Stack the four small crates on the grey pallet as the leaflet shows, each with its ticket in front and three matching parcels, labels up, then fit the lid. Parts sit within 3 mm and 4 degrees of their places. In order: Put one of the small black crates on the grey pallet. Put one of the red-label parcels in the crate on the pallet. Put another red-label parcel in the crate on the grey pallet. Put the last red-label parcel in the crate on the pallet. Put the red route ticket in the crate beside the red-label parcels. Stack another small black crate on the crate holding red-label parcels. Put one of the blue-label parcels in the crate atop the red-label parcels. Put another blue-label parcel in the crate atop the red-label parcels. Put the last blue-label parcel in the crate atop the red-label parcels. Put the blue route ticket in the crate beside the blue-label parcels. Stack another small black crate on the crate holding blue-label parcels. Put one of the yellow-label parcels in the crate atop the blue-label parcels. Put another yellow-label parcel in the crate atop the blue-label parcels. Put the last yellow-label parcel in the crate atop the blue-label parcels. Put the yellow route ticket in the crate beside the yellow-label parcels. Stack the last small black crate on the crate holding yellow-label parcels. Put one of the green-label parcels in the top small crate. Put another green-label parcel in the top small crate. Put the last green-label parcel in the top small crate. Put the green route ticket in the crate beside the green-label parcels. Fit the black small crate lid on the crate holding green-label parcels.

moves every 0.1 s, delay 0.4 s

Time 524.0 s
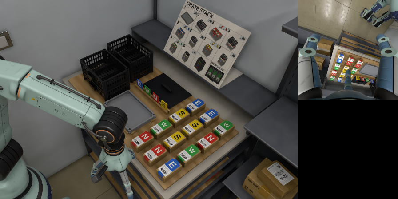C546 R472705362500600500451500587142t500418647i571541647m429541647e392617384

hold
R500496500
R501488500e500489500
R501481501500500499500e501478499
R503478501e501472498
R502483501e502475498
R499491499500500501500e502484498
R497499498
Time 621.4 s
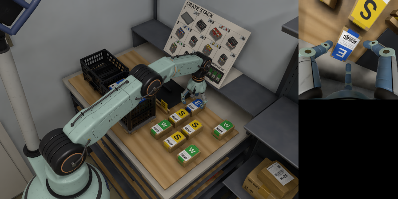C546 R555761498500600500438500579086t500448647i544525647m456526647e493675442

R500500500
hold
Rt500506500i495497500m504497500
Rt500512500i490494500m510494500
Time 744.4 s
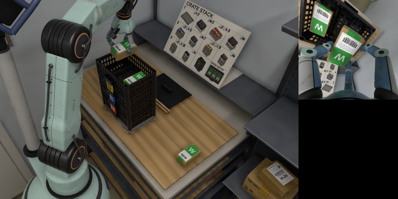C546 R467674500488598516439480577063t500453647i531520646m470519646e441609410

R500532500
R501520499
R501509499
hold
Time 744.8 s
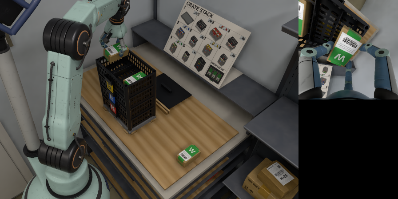C546 R459685508485597519439476576063t500453647i531520646m470519646e441611414

hold
hold
hold
R499504501500499500500
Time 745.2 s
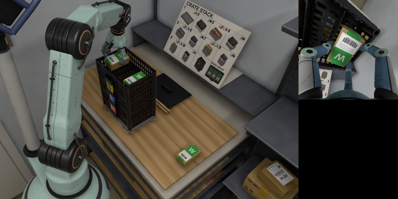C546 R459695508485597519439476576063t500453647i531520646m470519646e442612416

R498509502
R499513502
R499515501
R500513500
R500508500
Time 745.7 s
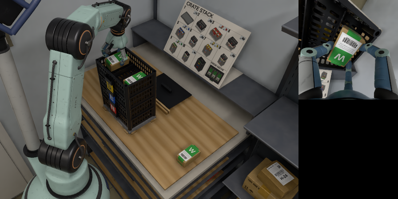C546 R459696508485597519439476575063t500453647i531520646m470519646e442612416

R500503500
hold
hold
Rt500509499i498495499m501496499
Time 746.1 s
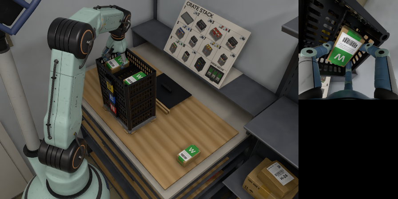C546 R459702508485597519439476575063t500453647i531520646m470519646e442613418

Rt500501500i500500501m501500500
Rt500498500i502501500m498501500
Rt500496500i504502500m496502500
hold
Ri503501500m497501500
Rm498500500
Rt500503500i506502500m494502500
R500498500503500502500t500504500m494502500
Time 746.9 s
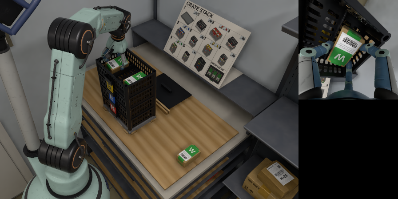C546 R459702508485597519439476575067t500450647i532521646m469521646e442613418

R500495500508500506500t500504500i505501500
R500492499511500509500m496502501
R500492500511500509500
R500492500508500507500m499500500
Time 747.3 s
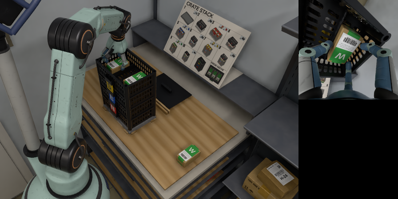C546 R459702508485597519439475575074t500449647i537523646m464522646e442613418

R500492500
R500485500
R500477500
R500471499
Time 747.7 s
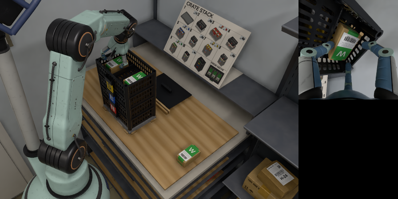C546 R458699508474591533443458571078t500452647i540523646m459524647e443611413

R500470500
R500475500
R500482500i501500500
R500490500
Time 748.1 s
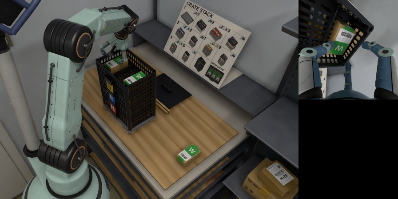C546 R458691508473590535444456570077t500452647i540523646m460523646e443610410

hold
hold
hold
B500502500
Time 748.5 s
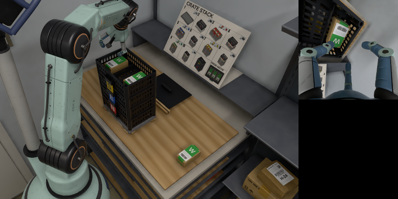C546 R458681508473590534444456570077t500453647i540523646m460523646e442609408

B500507500
B501514500
B501521500
R498501503 B501527500
B501531500
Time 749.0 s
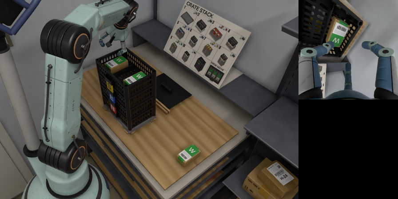C546 R458681509472590535444456570078t500453647i541523646m460523646e441609408

B502533500
B502532500
B501531500
B501527500
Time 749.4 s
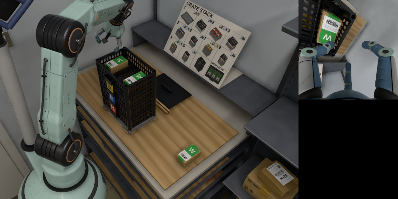C546 R452681517472590534444456570078t500453647i541523646m460523646e437609415

B501522500
B501516500
B500509500
hold
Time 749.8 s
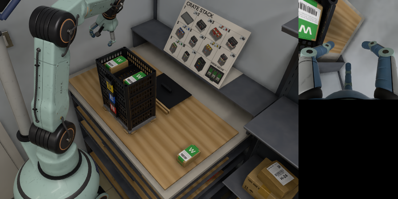C546 R444681528472590534444456570078t500453647i541523646m460523646e428609426

hold
hold
hold
hold
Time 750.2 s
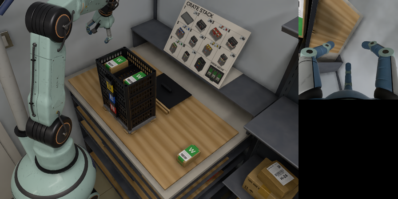C546 R440681533473590534444456570078t500453647i541523646m460523646e424609433

hold
hold
R501493499t500495499i505503500m495503500
R503486497
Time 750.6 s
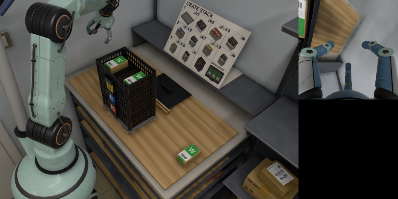C546 R441681533472590534444456570078t500453647i541523646m460523646e424609432

R509480489499500499500t500496500i504502500
R517477481498500498500
R524486473497500498500
R529498469497500498500
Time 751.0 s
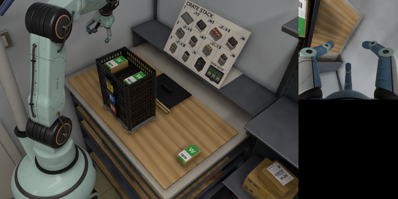C546 R441679532472590534444456570082t500450647i542525646m458524646e424609432

R532506465496500497500
R534510463496500497500
R535512462496500497500
R535514461496500497500
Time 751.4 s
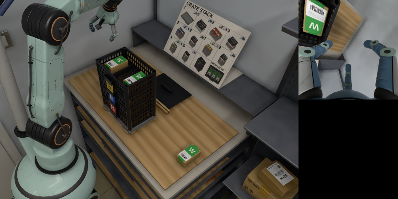C546 R449672523475591532443459571088t500448647i545526646m455526646e424607428

R534514462495500497500
R535514463495500496500
R534514463496500496500
R534514463496500497500
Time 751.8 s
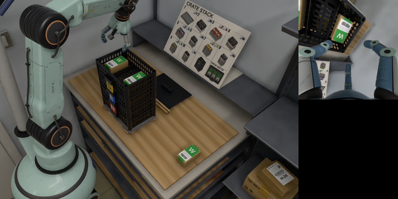C546 R464677507478594527441465573088t500448647i545526646m455526646e424606422

R535514462495500497500
R535514463495500496500
R534514463496500496500
R533514464496500496500
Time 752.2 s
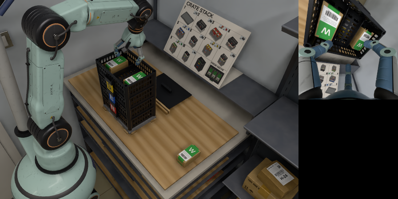C546 R479683490482596522440471575088t500448647i545526646m455526646e426606420

R531517466496501497500
R529521470496501497500
R527529472496500497500
R526535473497500497500
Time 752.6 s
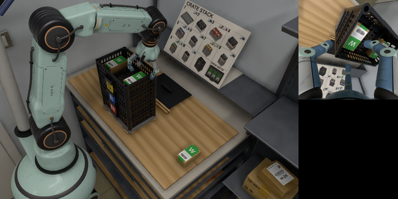C546 R494689474486598517439478576088t500448647i545526646m455526646e429607419

R525538473497500497500
R525538473497500497500
R525539474497500497500
R525539474497500497500
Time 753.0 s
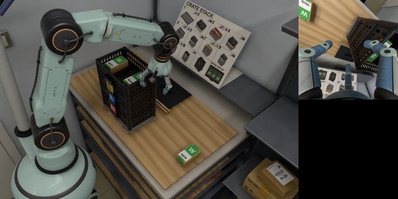C546 R506699461490599512438484577088t500448647i545526646m455526646e436609420

R523539475497500497500
R523541475497500497500
R524542475497500497500
R524542475497501498500
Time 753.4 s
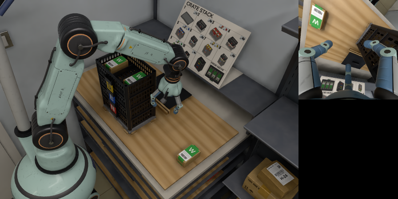C546 R517716449493599508438489578088t500448647i545526646m455526646e446613420

R523541476497501498500
R523541475497500497500
R521538478498500497500
R518536480498500497500
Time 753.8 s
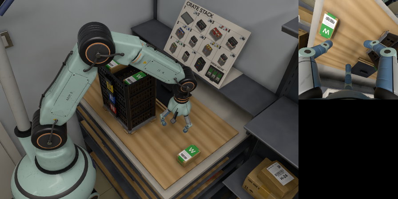C546 R527733438496600505437494578088t500448647i545526646m455526646e458619420

R512527488
R506519494
R502509499
hold
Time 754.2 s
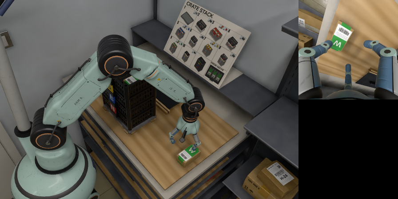C546 R537750427498600501438498578088t500448647i545526646m455526646e471629419

hold
hold
hold
R499504500
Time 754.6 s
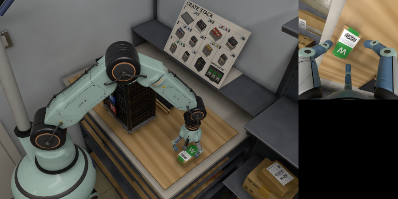C546 R539757425500600500438499578088t500448647i545526646m455526646e477634418

R498509499499501500500
R499514499
R500517500
R500515500
R500508500
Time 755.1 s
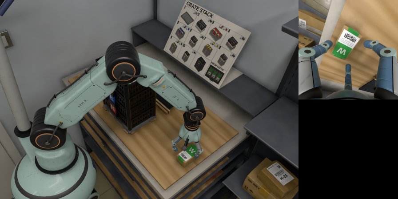C546 R539758425500600500438500578088t500448647i545526646m455526646e477634418

R499504500
hold
hold
hold
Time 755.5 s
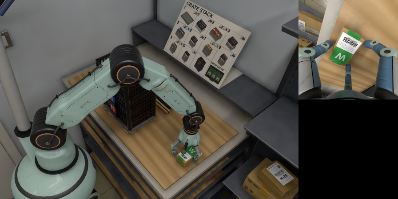C546 R539765424500600499438500579088t500448647i545526646m455526646e479638419

Rt500512500i489494500m511494500
hold
Rt500512500i489494500m511494500
Rt500502499i499498500m501498500
Rt500507498i495495499m505495499
Rt500512497i490491497m510491497
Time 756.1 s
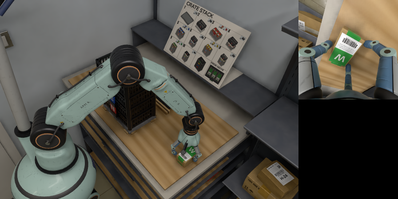C546 R538765424500600499438500579084t500450647i544525647m456525646e480638419

R500496500t500515497i487489496m512489496
R500489500t500517497i487488496m512489497
R496479504t500516497i492489497m508489498
R489468510i496489498m504489498
R483459516i498488498m503488498
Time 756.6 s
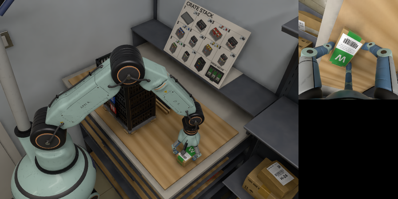C546 R538765424500600499438500579070t500455647i535522646m465522646e480638419

R479456520
R478455523
R478455523i499488498m502488498
R476455524
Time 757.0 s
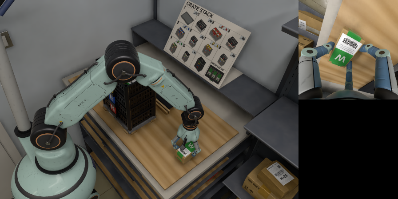C546 R536757427500600500438500579062t500455647i529521645m470521645e475632419

R475457525i500488499m501487498
R475457526
R475457526
R475457525
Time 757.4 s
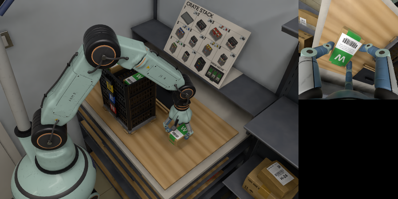C546 R527737436501600499438501579063t500454647i530520645m470521645e460621421

R475457525
R475458525
R475457526
R475457525
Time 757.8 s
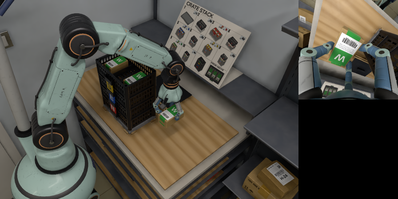C546 R517719447501600499438501579063t500453647i530519645m470520645e445612421

R476457525
R474462527
R472471529
R469477532
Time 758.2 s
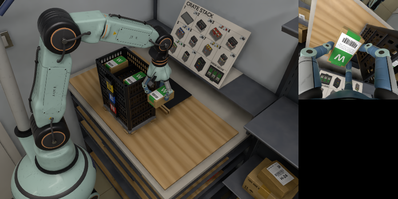C546 R506700458501600499438501579063t500453647i530519646m470520645e433608420

R466480535
R465482536
R466483536500499501500
R467491535
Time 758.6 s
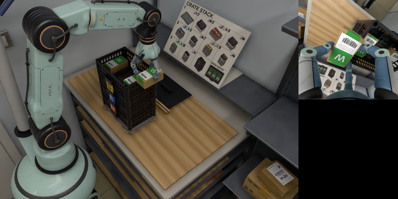C546 R494685469501600499438501579063t500453647i530519646m470520645e426606418

R470505532500500501500
R476520525
R486532515
R493534507
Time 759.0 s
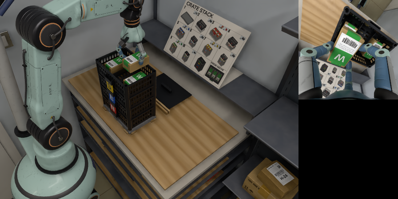C546 R480676484500600499438501578063t500453647i530519646m470520645e423605419

R498527503
R500515501
R500506500
hold
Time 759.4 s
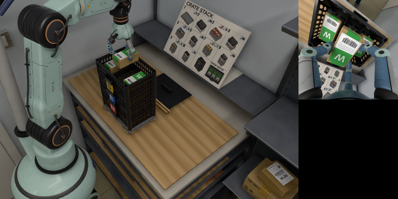C546 R469683495500600498438501578063t500453647i530519646m470520645e423606423

hold
hold
hold
R499504499
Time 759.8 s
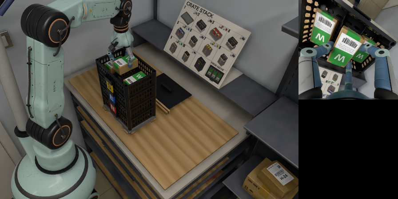C546 R469691496499600499438501578063t500453647i530519646m470520645e424607425

R499510499500501499500
R499517500
R500523500500500500500
R500523500
R500519500
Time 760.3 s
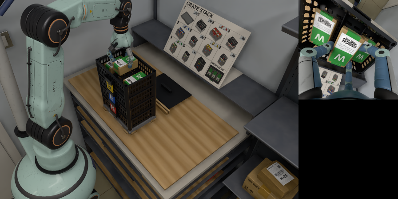C546 R469693495500600499438500579063t500453647i530519646m470520645e424607425

R500512500
R500507500
hold
R500501500
